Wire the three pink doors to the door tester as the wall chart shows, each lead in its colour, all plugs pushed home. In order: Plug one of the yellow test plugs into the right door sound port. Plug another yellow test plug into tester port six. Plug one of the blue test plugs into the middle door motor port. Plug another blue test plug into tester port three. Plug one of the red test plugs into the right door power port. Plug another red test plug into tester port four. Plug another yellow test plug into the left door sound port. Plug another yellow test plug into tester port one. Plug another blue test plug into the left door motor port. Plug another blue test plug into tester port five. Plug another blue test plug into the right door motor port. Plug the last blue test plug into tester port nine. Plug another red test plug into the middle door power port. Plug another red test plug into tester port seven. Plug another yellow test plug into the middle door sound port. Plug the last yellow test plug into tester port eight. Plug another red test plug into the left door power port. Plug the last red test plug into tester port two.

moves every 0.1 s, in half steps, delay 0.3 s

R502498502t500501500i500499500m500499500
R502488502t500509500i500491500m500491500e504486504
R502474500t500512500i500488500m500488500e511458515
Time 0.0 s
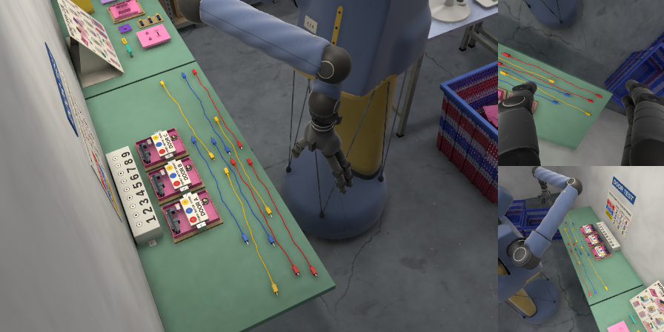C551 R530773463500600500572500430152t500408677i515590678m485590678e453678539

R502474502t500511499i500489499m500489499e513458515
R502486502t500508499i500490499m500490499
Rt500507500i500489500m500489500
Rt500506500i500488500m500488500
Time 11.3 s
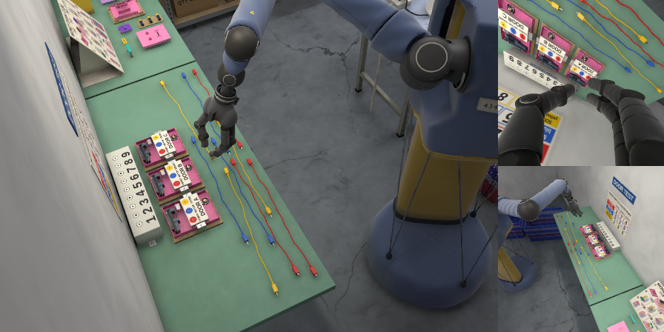C551 R448774491466593485577518438020t500478677i515520678m485520678e513679605

R502522498e496532498
hold
hold
hold
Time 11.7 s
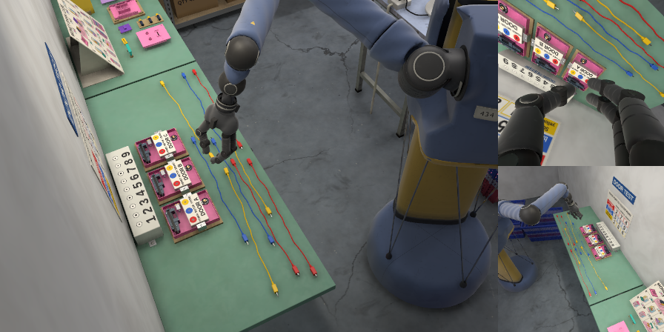C551 R448782491466593484577518438020t500478677i515520678m485520678e513685605

hold
R499504516498504498500
R494508536496508492500
R489508547493514482500
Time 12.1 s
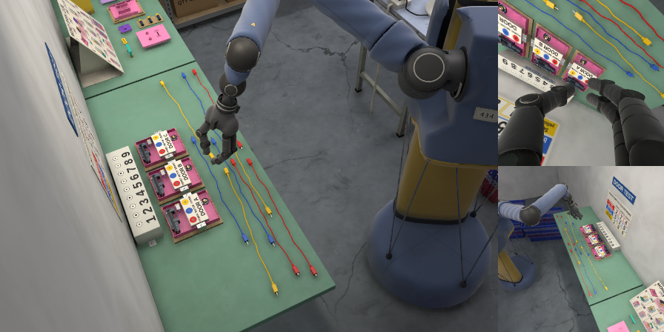C551 R448782491466593484577518438020t500478677i515520678m485520678e513687605

R489512551490522469500
R487518551488530459500
R485522553487534455500
R483524555485534455500e490538507
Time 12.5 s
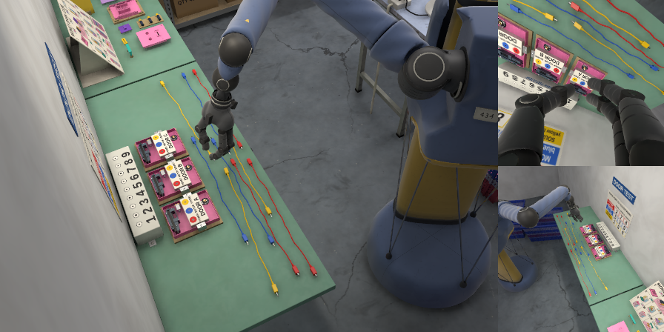C551 R446785500477596483571504430020t500478677i515520678m485520678e516689610

R485526555485534455500e490518497
R485528555487534455500e489502489
R485528555487532455500e483512489
R485530553487532455500
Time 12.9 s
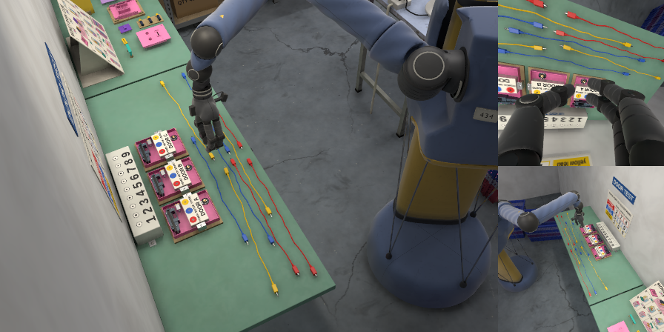C551 R443791512505596474548475416020t500478677i515520678m485520678e516694612

R485532551487534455500e473528484
R485536551487534455500e473518478
R487536553487534457500
R487538549487534457500
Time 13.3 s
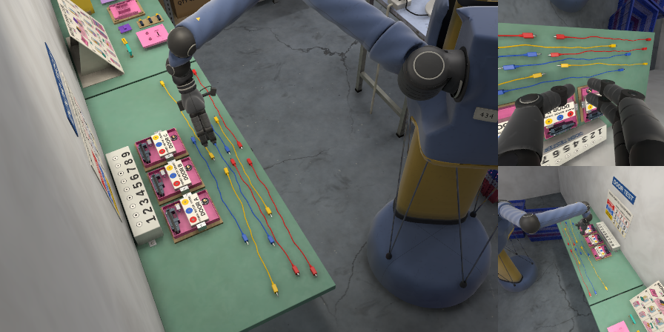C551 R440798523528587460514455412020t500478677i515520678m485520678e513698611

R487540547485534455500e461546476
R487544545487532455500e458540467
R489546545487532455500e458554471
R492550540487534455500
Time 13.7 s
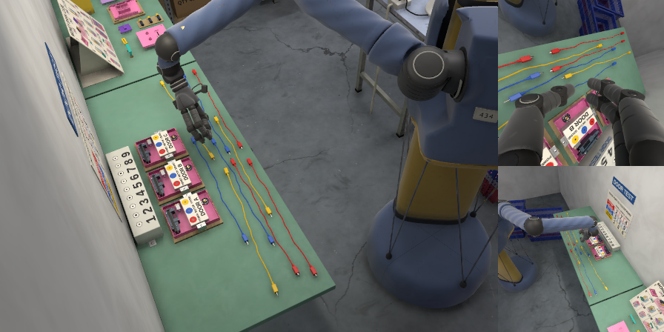C551 R437805533541572444480447417020t500478677i515520678m485520678e510703610

R494554536486532459500
R494568530490524469500
R497576524495514480500
R499566510499506490500
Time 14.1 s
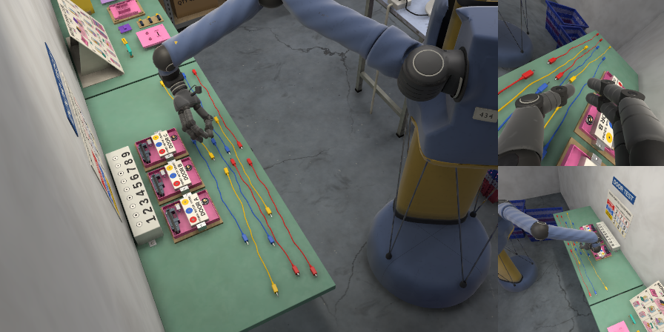C551 R434817543545547424440453435020t500478677i515520678m485520678e503719607

R502546500
R504522498
hold
R502498498
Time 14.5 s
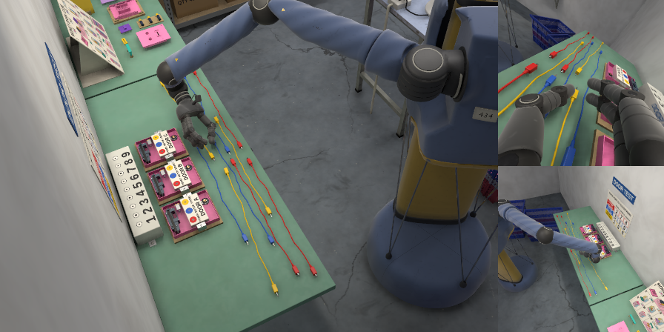C551 R433831546545540420431458441020t500478677i515520678m485520678e499730604

hold
hold
hold
R502498500t500502500i500499500m500499500
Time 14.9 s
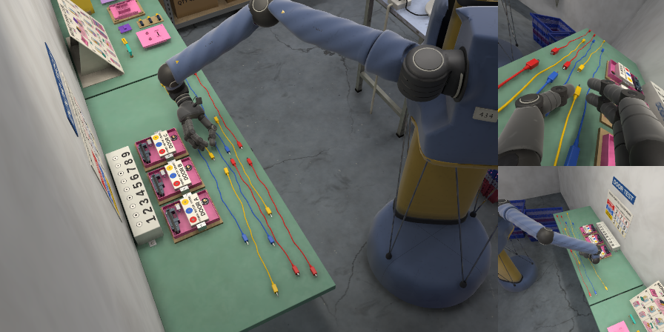C551 R433832546544541420432458441020t500478677i515520678m485520678e499731604

R498498502t500506498i500496499m500496499
R496498504t500503499i500498499m500498499
R496500506t500506498i500495499m500495499
R494500506t500500501i500499500m500499500
R494500504t500503499i500498499m500498499
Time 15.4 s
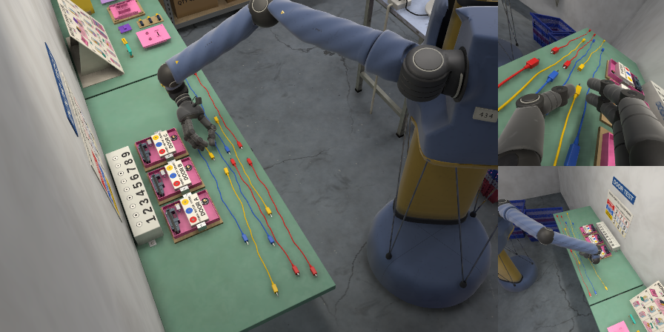C551 R432832547544541420432458440015t500481676i515518678m485518678e498730603

R494500504t500497501i500502501m500502501
R496498506
R496500506
R496504504
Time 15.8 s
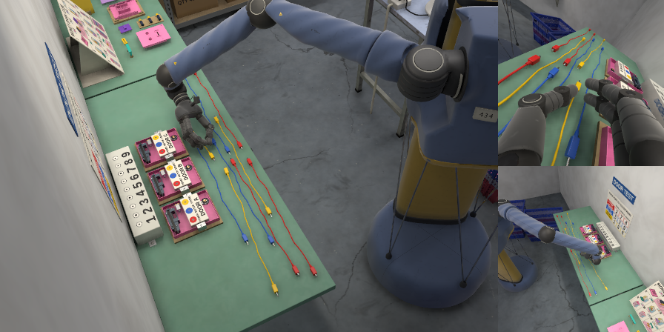C551 R431833549544541420432458440010t500484675i515516677m485516677e496730600

R496504504
R496504504
R496504504
R498506500
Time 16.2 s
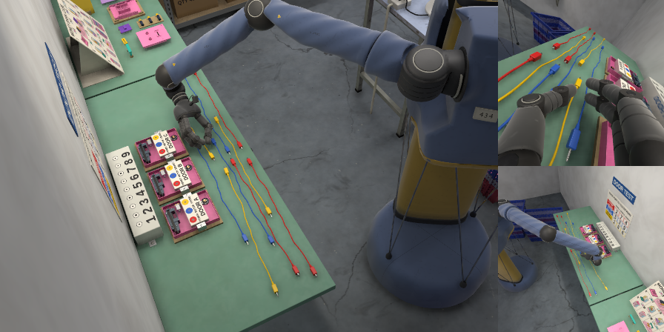C551 R429833550544541420432458440014t500481676i515518678m485518678e494730598

R502508498
R504508498
R506506496
R508504492
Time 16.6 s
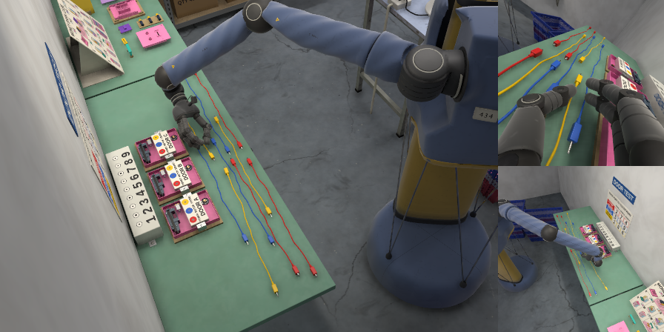C551 R428835551545541420432458440014t500481676i515518678m485518678e493731597

R511502491
R511498491
R511496491
R511498491
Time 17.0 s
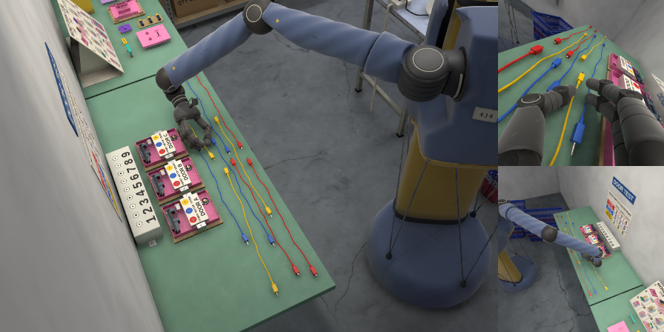C551 R429837551544541420432458440014t500481676i515518678m485518678e494733598

R511498489
R511496489
R511496489
R511498491
